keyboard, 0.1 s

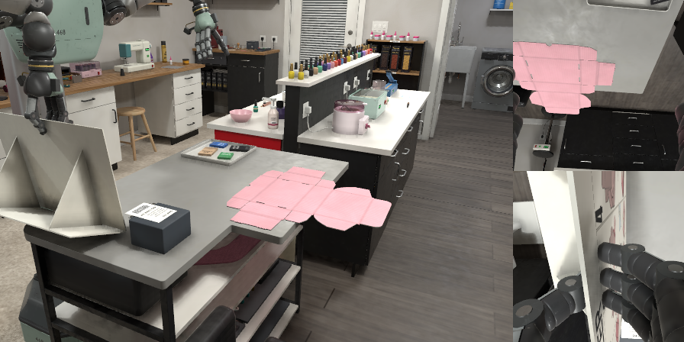R -555 304 1090, -5 99 -9, 44 11 89, 0, tips 0 -8 144, 23 8 145, 0 8 145, -23 8 146. L -150 163 1639, 34 93 -17, 45 0 89, 126, tips 0 76 145, 23 -74 147, 0 -74 147, -23 -74 147. Base. Camera 588, 0 36 93, 100 -1 0

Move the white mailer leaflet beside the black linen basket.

R> a4 f3 s9
